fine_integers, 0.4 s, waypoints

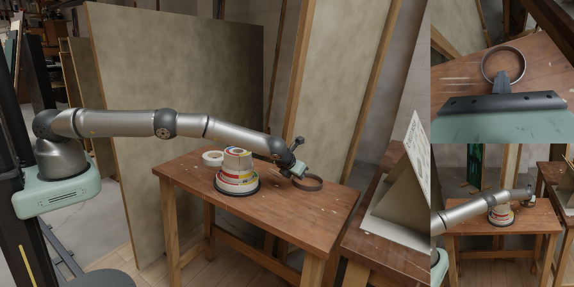R 779 -449 45, 72 -2 -70, -3 -100 0, 0. Base. Camera 27 -936 502, 54 76 -36, 81 -58 0
77928,-44944,4500,28852,-421,12151,0,0,0,0

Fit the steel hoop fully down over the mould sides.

75265,-45142,2582,29089,-502,11481,0,1,0,-1
